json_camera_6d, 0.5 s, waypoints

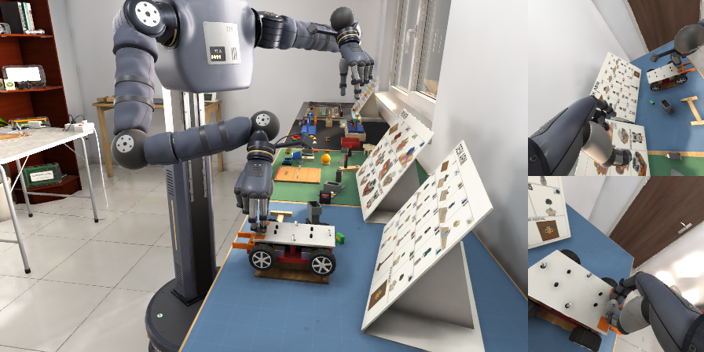R -5 104 798, 0 94 33, -20 33 -92, 20, tips 16 30 124, 24 66 125, 6 65 125, -10 43 56, -22 42 51. L 241 -232 1003, 1 94 33, -25 -32 92, 46, tips 15 -5 124, 15 -88 125, 6 -44 74, -10 -40 66, -22 -39 60. Base. Camera 1216, 0 -94 -33
{"right": {"position": [-0.005, 0.104, 0.798], "rotation": [0.980, 0.065, -0.190, -0.200, 0.327, -0.923], "gripper": 0.020, "thumb": [0.016, 0.030, 0.124], "index": [0.024, 0.066, 0.125], "middle": [0.006, 0.065, 0.125], "ring": [-0.010, 0.043, 0.056], "little": [-0.022, 0.042, 0.051]}, "left": {"position": [0.241, -0.232, 1.003], "rotation": [-0.969, 0.089, -0.231, -0.247, -0.317, 0.916], "gripper": 0.046, "thumb": [0.015, -0.005, 0.124], "index": [0.015, -0.088, 0.125], "middle": [0.006, -0.044, 0.074], "ring": [-0.010, -0.040, 0.066], "little": [-0.022, -0.039, 0.060]}, "base": [0.000, 0.000, 0.000]}

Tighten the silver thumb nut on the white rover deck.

{"right": {"position": [-0.006, 0.102, 0.797], "rotation": [0.762, -0.218, 0.610, 0.647, 0.256, -0.718], "gripper": 0.037, "thumb": [0.016, 0.021, 0.124], "index": [0.024, 0.073, 0.125], "middle": [0.006, 0.073, 0.125], "ring": [-0.010, 0.040, 0.062], "little": [-0.021, 0.040, 0.056]}, "left": {"position": [0.241, -0.233, 1.003], "rotation": [-0.969, 0.089, -0.231, -0.247, -0.317, 0.916], "gripper": 0.047, "thumb": [0.015, -0.004, 0.124], "index": [0.015, -0.088, 0.125], "middle": [0.006, -0.044, 0.073], "ring": [-0.010, -0.040, 0.066], "little": [-0.021, -0.040, 0.059]}, "base": [0.000, 0.000, 0.000]}
